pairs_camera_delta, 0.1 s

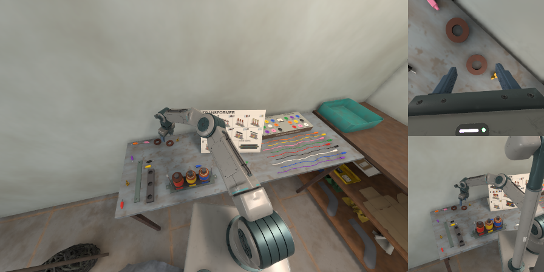R -260 4 968, -17 56 81, 53 -64 56, 74. Base. Head 6 49. Camera 810, 0 -66 -75

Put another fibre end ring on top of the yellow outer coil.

position x=+0 y=+15 z=+18 | head pan=+0.2 tilt=+0.0
